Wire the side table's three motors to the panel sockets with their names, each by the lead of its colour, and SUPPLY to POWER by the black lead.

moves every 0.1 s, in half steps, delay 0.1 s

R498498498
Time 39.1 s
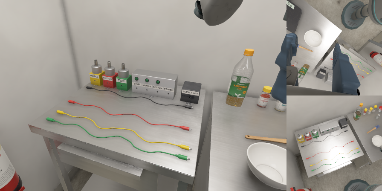C530 R557536308499600501400499503090e498417258

B503502500
B511506500
B523512500
B534518500
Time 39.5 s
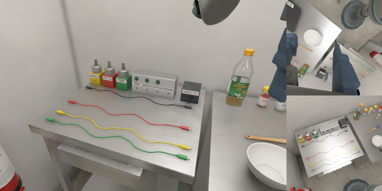C530 R556536310499600501400499503090e497417260

R495498505 B544523500
B551527501
B556530501
B558531501
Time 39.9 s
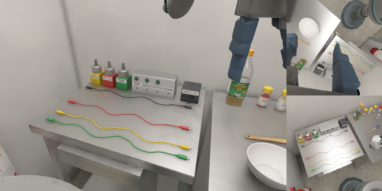C530 R546536331499600501400499503090e488417277

B558531500
B555530500
B550527500
B543523501
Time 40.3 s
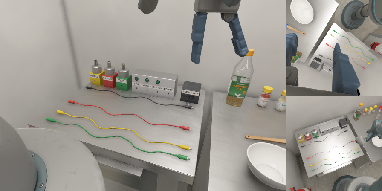C530 R534536355499600500400499503090e476417301

B533517501
B522512500
B511506500
hold
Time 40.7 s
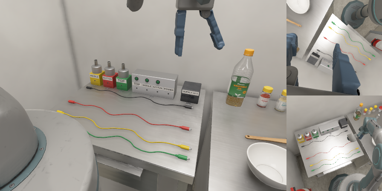C530 R527536368499600500400499503090e469417316

hold
hold
hold
hold
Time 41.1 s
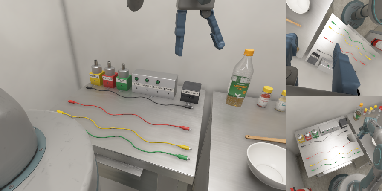C530 R527536367499600501400499503090e468417317

hold
hold
R505492505504518501460
R510486513507536505460
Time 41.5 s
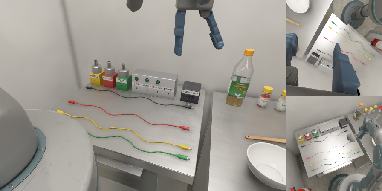C530 R527536368499600501400499504090e468417317

R512486515509548507460
R510488513511552507462
R507490509513554506500
R507488509513554506500
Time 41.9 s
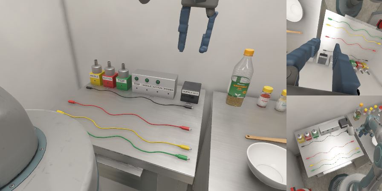C530 R530534371496600507406494533040e470418317

R507488509511554507500
R507488511511552507500
R507490511511552507500
R507490511513554506500
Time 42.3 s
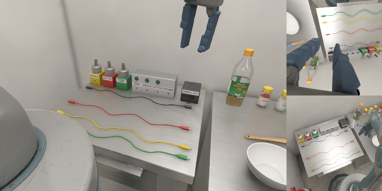C530 R532532374495598518430484569040e470417315

R507488511513554506500
R507488509511554507500
R509488509511552507500
R509488511511552507500
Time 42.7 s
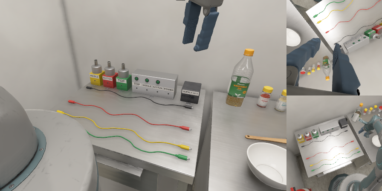C530 R534530376499596527463475589040e469417313

R509488511511554507500
R509488511511554507500
R509488509511554505500
R511488509511552505500
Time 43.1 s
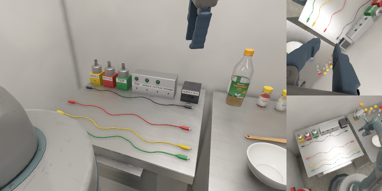C530 R537528379506594533501466594040e468416312

R511486511511546505500
R512486513509536505500
R507490507504520501500
R502496502502508500500
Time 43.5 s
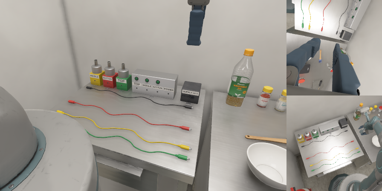C530 R540526382513592537531461587040e466415312

hold
hold
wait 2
R496496497
R495494495
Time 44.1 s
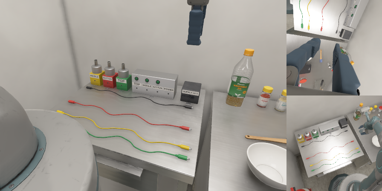C530 R540526382514592537532461586040e466415312

R495494495
hold
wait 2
R498500498
R498506498e502510502
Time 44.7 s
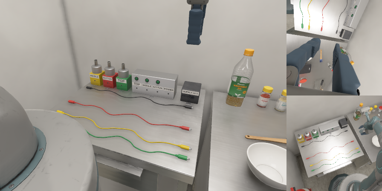C530 R540526381514592537532461586040e466415311

R498516498e502520502
R496524497e500530500
R496530497e500536500
R498536496e502542502
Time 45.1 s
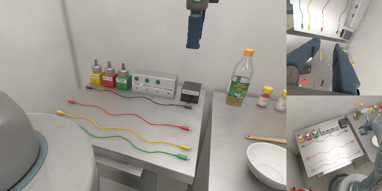C530 R540529382514592537532461586040e466418311

R498544498e504544503
R498552498e507546505
R498550498e507546505
R498542498e502544502
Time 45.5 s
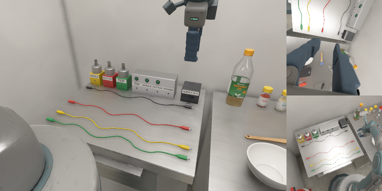C530 R540539381514592537532461586040e466427312

R498540496e502544502
R498538496e500544500
R498542498e502546502
R498542498e502546502
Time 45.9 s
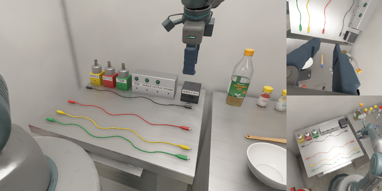C530 R540549381514592537532461586040e467437312

R498540498e502544502
R498536496e500542500
R498540496e502542502
R498540498e502544502
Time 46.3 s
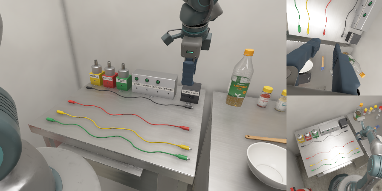C530 R540557381514592537532461586040e466446312

R498538498e502544502
R498536498e500542500
R498540496e502542502
R498542498e502544502
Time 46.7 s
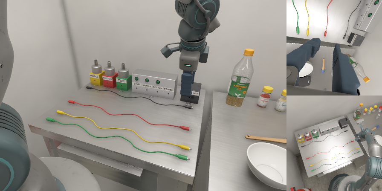C530 R540566381514592537532461586040e466455312

R498542498e502546502
R498538498e500546500
R498540498e500544500
R498542498e502544502
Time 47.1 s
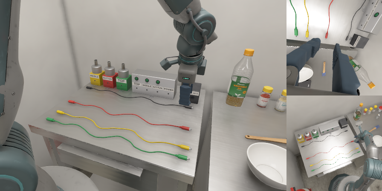C530 R540576381514592537532461586040e466464312

R498542498e502544502
R498540498e502544502
R498538496e500544500
R498540496e500544500
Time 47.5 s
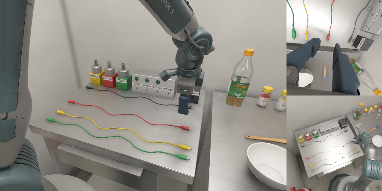C530 R540584382514592537532461586040e467473312

R498542498e502546502
R498544498e502546504
R498540498e502544502
R498538498e502542502
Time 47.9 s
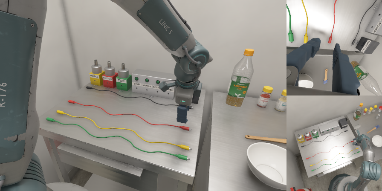C530 R540594381514592537532461586040e467482312

R498536498e500542502
R498532498e498542500
R498524498e496540497
R498516498e498528498
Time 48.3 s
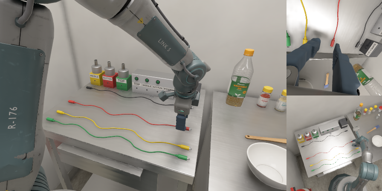C530 R540602381514592537532461586040e466491312

R498508498e502514502
hold
hold
hold
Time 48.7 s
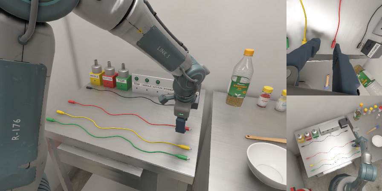C530 R540605382514592537532461586040e466494311

hold
R505518509500500500477
R511536523
R512542527
R507532519
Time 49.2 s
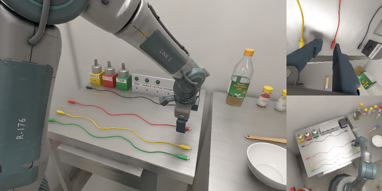C530 R541609384513592537532461586024e469496314

R501518508
R500508502
hold
hold
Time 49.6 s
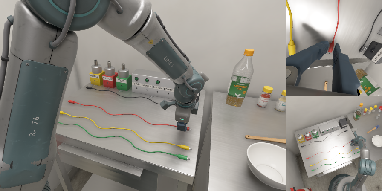C530 R542614387513592536532461586017e473498317

hold
R501510504
R501522510500500500496
R502526512
R501520508
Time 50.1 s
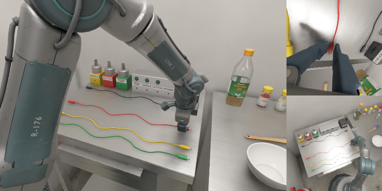C530 R543616388513592536532461586015e474499319

R498514502
R498510500
hold
hold
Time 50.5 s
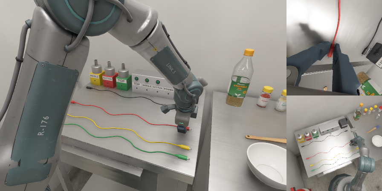C530 R543620389513592536532461586013e476500321

R500502500502500498487
hold
hold
R498502500500500500500
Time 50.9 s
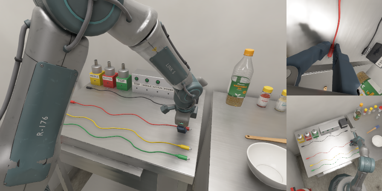C530 R543620389514592537532461586013e476500321

hold
hold
hold
hold
R493482507
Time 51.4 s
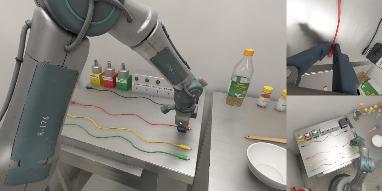C530 R543620389514592536532461586010e476501321

R488464516500496500500
R479444525498480498500
R472442530496464497500
R465454539496454497500
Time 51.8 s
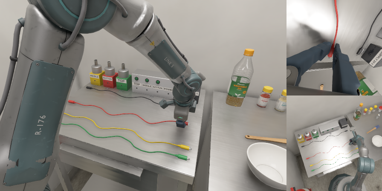C530 R542616392513592536530461587010e474499320

R461472545496448499500
R460488550494446499500
R458496550494446497500
R456500548494446497500
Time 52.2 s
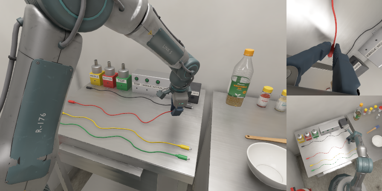C530 R535608401503593535497465593010e473500324

R458500548496446497500
R458500548496448499500
R458500548494448499500
R460500548494446497500
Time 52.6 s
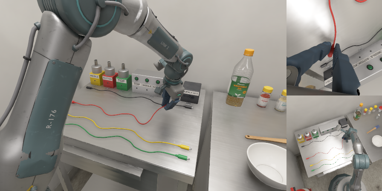C530 R525608413491595529456470585010e474503331

R460500548494446497500
R460498548494446497500
R460500548494448497500
R464508551494450497500
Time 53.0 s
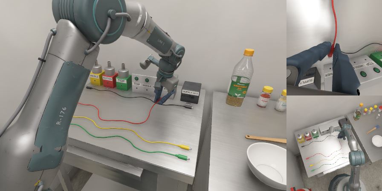C530 R517609423484597519426476562010e475509341

R471518554496454499500
R484524548498468498500
R495524537500484500500
R504514530500494500500
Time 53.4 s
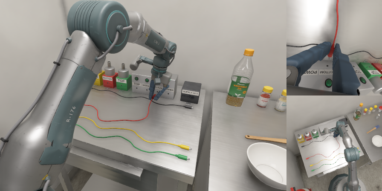C530 R512612434482598510409479536010e476517352

R508504527
R507498521
R504496514
R501496508
